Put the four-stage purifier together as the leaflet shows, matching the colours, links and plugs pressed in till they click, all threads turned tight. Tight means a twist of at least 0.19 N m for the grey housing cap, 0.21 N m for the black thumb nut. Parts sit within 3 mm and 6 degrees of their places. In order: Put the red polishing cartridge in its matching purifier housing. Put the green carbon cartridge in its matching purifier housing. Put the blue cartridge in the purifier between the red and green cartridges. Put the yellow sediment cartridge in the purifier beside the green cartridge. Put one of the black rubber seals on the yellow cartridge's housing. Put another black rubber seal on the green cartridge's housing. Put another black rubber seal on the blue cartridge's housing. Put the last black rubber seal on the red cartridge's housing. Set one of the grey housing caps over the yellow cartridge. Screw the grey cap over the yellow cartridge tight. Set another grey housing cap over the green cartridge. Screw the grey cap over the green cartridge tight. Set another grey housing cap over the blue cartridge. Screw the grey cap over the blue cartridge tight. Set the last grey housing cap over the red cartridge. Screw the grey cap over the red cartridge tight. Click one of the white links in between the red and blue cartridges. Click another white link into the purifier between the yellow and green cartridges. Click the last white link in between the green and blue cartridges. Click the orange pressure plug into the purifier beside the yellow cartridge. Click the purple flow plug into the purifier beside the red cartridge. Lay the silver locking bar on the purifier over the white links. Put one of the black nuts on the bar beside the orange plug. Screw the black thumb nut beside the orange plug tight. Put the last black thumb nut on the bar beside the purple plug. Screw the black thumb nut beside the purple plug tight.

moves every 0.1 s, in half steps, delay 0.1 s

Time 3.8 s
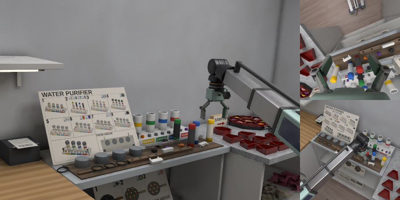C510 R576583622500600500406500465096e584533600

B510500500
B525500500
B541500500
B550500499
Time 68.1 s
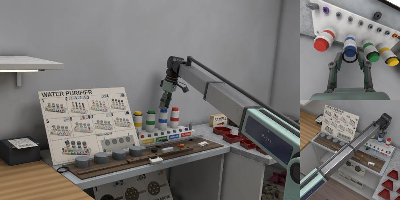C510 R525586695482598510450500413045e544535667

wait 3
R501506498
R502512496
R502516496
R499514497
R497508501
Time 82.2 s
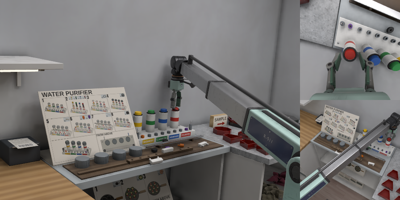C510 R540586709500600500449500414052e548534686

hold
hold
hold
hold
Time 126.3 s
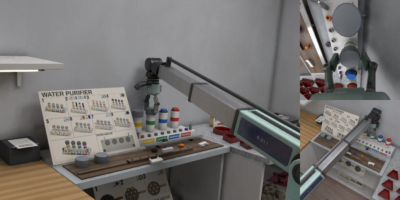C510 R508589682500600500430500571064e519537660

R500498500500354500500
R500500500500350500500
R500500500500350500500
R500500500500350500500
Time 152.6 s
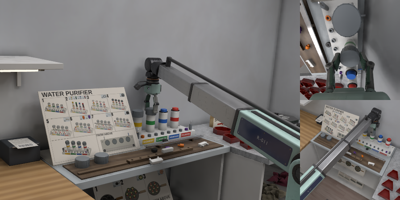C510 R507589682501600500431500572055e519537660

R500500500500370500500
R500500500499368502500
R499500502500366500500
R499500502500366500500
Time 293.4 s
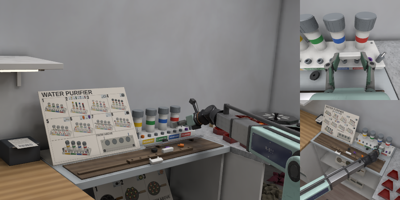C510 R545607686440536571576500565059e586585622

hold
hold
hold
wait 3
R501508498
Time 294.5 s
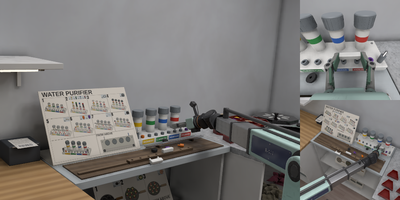C510 R545610687440535572577500564059e586589622

R500516500
hold
hold
hold
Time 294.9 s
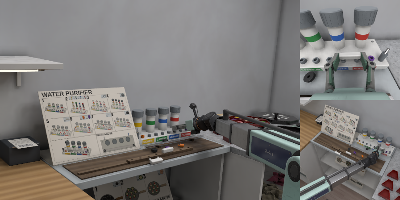C510 R545612687440535572577500564059e586590622

hold
R500506500
R500512500
R500518500
R500522500
R500532500500500500500
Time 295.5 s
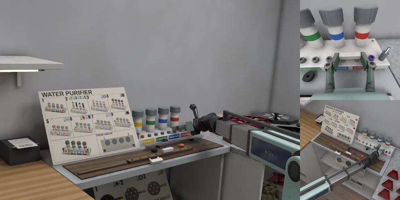C510 R545612687440534572577500564059e586592622

R500540500
R500542500
hold
hold
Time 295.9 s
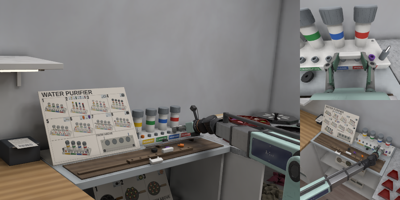C510 R545614686439531573577500564060e586595621

hold
R497518501
R497508501
R497500501
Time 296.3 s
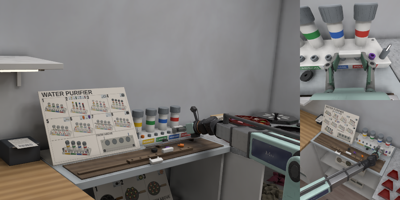C510 R545614686439531573577500564060e586594621

R499496502
hold
hold
hold
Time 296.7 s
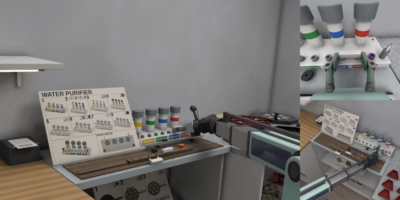C510 R545614686440534572577500564059e586593621

R499498502500500500510
R499502502
hold
hold
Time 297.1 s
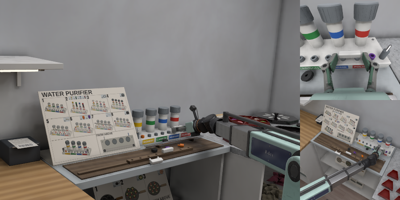C510 R545614687440534572577500564070e586593621

hold
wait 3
R498476499
R497450497502498496500
R494430480508494486500
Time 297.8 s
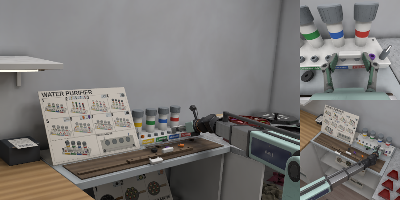C510 R545611687440534572577500564070e585590621

R487428459517486470500
R478448425532476446500
R469472397544464425500
R463492375553454409500
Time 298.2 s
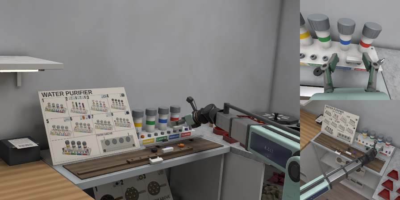C510 R542602676441539570565471571070e583580612

R459498364555448404500
R460500362556444402500
R459502360553440403500
R459504360552438405500
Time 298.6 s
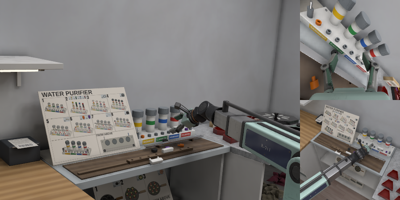C510 R535602654444550567513426566070e576575593

R459502360552434407500
R460502362552430407500
R460502362549426408500
R460502362548424410500
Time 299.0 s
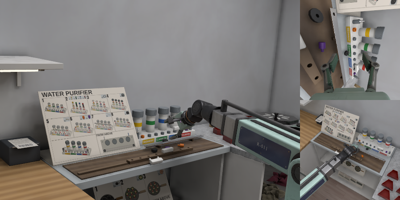C510 R528602630449559562449421534070e569570573

R459504360545422413500
R459502360544418414500
R460502362541416415500
R460502367539416421500
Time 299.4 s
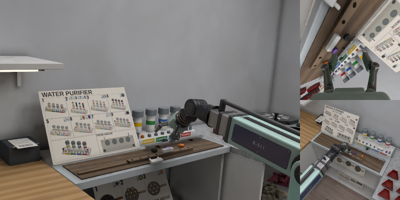C510 R521602607454569556412455483070e562567555

R463506375534420427500
R471528396527432442500
R479552423519448456500
R487564455511468474500
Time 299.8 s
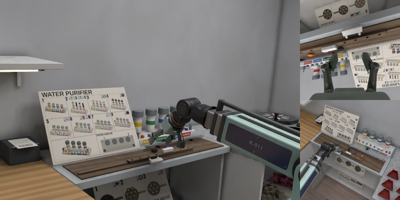C510 R516606589459575551418494443070e557567542

R493558477506484487500
R497538492
hold
hold
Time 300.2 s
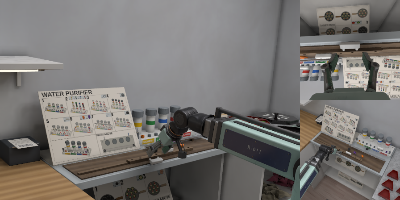C510 R515613586460576550422500437070e556572540

R500502500
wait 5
R500516500500498500500
R500532500500496500500
R500542500
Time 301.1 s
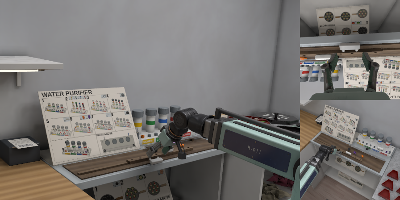C510 R515615586459576550422500437070e556574540

R500538500
R501526498
hold
hold
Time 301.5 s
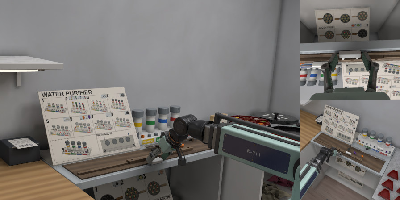C510 R515621586459576550423500436070e556578540

hold
R500500500498500499460
R500500500498500499460
R500500500500500500460
R500500500500500500460
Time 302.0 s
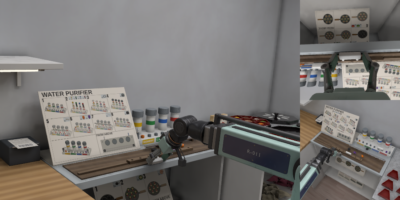C510 R515621586459577549423500436060e556578540

R500500500500500500490
R500500500500500500490
R500500500500500500490
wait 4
R500474500
R499442502499502502500
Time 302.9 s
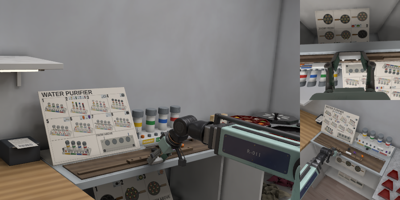C510 R515620586459577549423500436059e556577540

R499406513497510507500
R498390525492522518500
R498406549482544536500
R497438571474564554500
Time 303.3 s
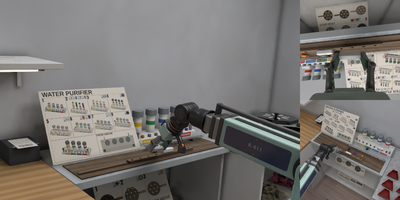C510 R515604589458575550417490445059e556565543

R496468590465578570500
R494486598462584577500
R496494603460584583500
R496498603457584584500
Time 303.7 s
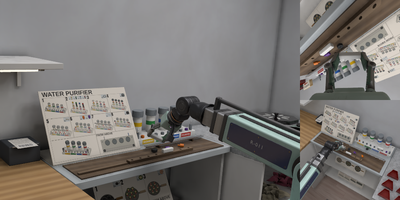C510 R514600605452568556415447492059e557565554

R496500603455580587500
R497498601453578588500
R497498601452574590500
R497498601449572591500
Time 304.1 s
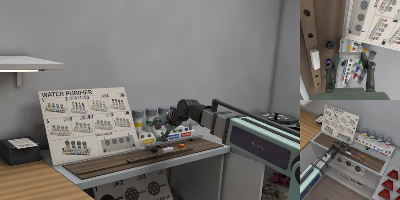C510 R514600622447558562458419541059e558569566

R497498601448568593500
R495498601448564595500
R497498601447562597500
R497498601446558599500
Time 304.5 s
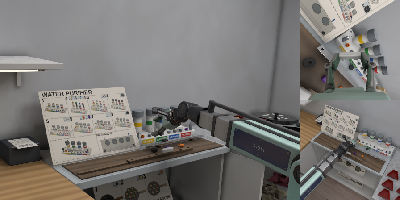C510 R513600639443548567523431569059e558574579

R497498601444554598500
R497500597445550596500
R497514582453540582500
R498532565463530565500
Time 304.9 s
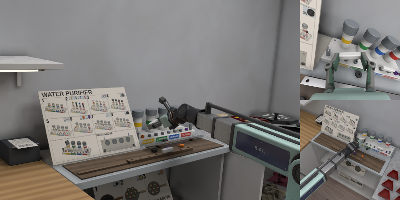C510 R512600655440537571569479569059e558579592

R498544539477518542500
R500546520488510523500
R501534507
hold
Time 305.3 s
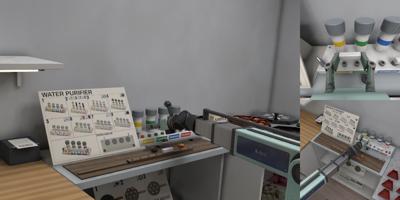C510 R512607660439533572576500564059e558587597

hold
R500502500
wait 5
R500506500
R501512498
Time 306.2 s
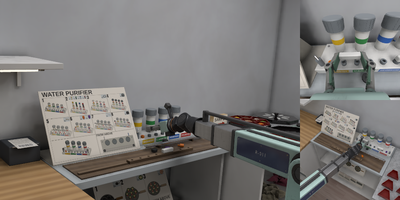C510 R512608660439533572577500564059e558588597

R501516498
R501516498
R500516500
R500516500
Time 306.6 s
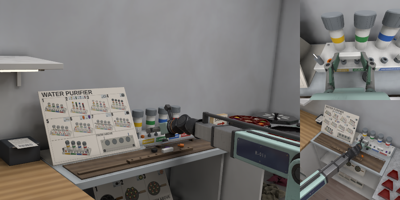C510 R512610660439533572577500564059e558590596

hold
R500506500
R500506500498500499500
hold
